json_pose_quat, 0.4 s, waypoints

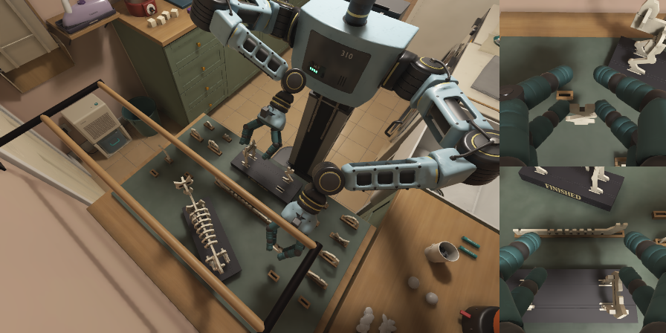R 451 -36 1077, 74 1 -67, 1 -100 0, 71, tips 19 -44 131, 19 43 131, -19 43 131, -19 -43 131. L 648 191 1057, 75 0 -66, 0 -100 0, 17, tips 19 17 131, 19 -16 131, -19 -19 132, -19 19 132. Base. Camera 778 194 1661, -39 -30 -87, -63 78 1
{"right": {"position": [0.451, -0.036, 1.077], "rotation": [0.003, -0.914, -0.004, -0.406], "gripper": 0.071, "thumb": [0.019, -0.044, 0.131], "index": [0.019, 0.043, 0.131], "middle": [-0.019, 0.043, 0.131], "ring": [-0.019, -0.043, 0.131]}, "left": {"position": [0.648, 0.191, 1.057], "rotation": [0.000, -0.911, -0.002, -0.413], "gripper": 0.017, "thumb": [0.019, 0.017, 0.131], "index": [0.019, -0.016, 0.131], "middle": [-0.019, -0.019, 0.132], "ring": [-0.019, 0.019, 0.132]}, "base": [0.000, 0.000, 0.000]}

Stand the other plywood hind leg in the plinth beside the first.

{"right": {"position": [0.491, -0.153, 1.063], "rotation": [0.003, -0.937, -0.003, -0.350], "middle": [-0.019, 0.044, 0.131]}, "left": {"position": [0.554, 0.119, 1.053], "rotation": [0.001, -0.950, -0.001, -0.312], "index": [0.019, -0.017, 0.131], "middle": [-0.019, -0.013, 0.131], "ring": [-0.019, 0.013, 0.130]}}
